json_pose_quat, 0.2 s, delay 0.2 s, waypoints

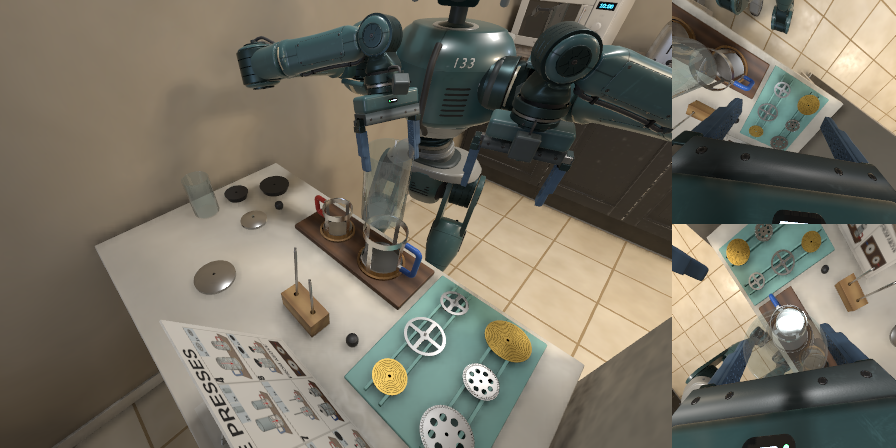R 368 25 1108, 18 30 -94, 84 -54 -2, 96. L 348 228 1108, 0 0 -100, -10 99 0, 110. Base. Camera 862 226 1424, -61 -40 -68, -55 83 0
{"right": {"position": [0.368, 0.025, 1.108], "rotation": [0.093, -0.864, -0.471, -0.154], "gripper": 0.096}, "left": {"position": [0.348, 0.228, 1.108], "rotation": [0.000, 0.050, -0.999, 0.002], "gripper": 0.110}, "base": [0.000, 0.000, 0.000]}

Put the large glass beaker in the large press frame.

{"right": {"position": [0.374, 0.035, 1.108], "rotation": [0.091, -0.865, -0.470, -0.153], "gripper": 0.091}, "left": {"position": [0.349, 0.228, 1.107], "rotation": [-0.002, 0.045, -0.999, 0.000]}}
